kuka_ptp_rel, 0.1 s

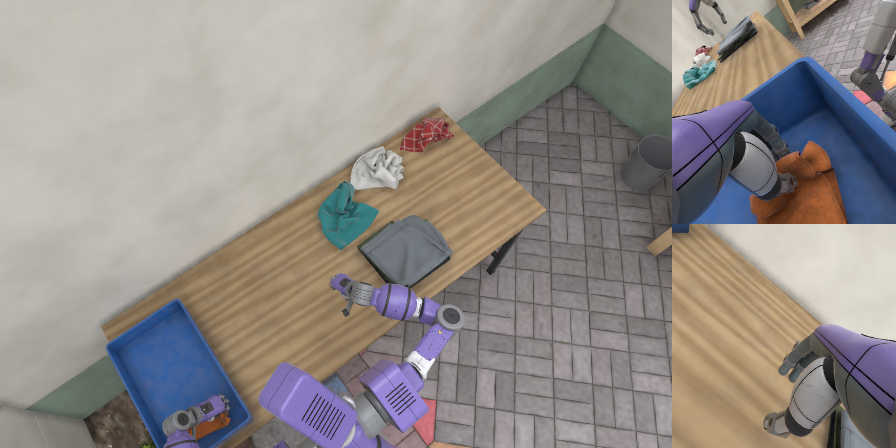R joints 47 72 -23 123 53 -67 37, 471 -305 152, 0 0 -100, 100 8 0, 49, tips 15 15 124, 21 79 126, 4 79 126, -13 79 122. L joints 57 65 -43 92 104 -72 -79, 422 294 41, -1 0 -100, -1 100 0, 12, tips 14 -32 124, 21 -59 125, 4 -60 126, -13 -60 121. Torso joints 425. Base. Camera -30 3 1983, 36 -23 -90, -62 -79 -5

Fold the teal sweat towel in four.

R: GRIP(49.4)
L: PTP_REL {A1 -0.06, A2 0.07, A3 0.04, A4 -0.01, A5 0.07, A6 0.01, A7 -0.10}
L: GRIP(15.4)
